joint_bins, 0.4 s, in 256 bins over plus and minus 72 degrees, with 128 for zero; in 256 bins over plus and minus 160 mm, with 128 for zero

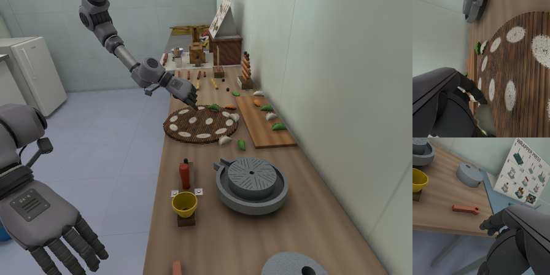R joints -25 5 119 3 -57 3, 342 -291 108, 0 0 -100, 100 0 0, 96, tips 15 -12 123, 26 105 124, 5 106 125, -16 106 122, -40 102 103. L joints -53 15 102 -81 -19 58, 186 366 68, 22 58 -79, -95 31 -4, 29, tips 15 -15 124, 23 -74 126, 5 -44 68, -12 -41 61, -27 -39 55. Torso joints 589. Base. Camera 677 -385 483, -42 73 -54, 88 47 -4

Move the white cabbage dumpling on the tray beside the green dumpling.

128 128 128 128 128 128 255 128 128 128 128 128 128 128 128 128 128 128 128 128 128 128 128 140 114 69 117 185 39 128 128 128 128 128 128 128 128 128 128 128 128 128 128 128 128 128 128 128
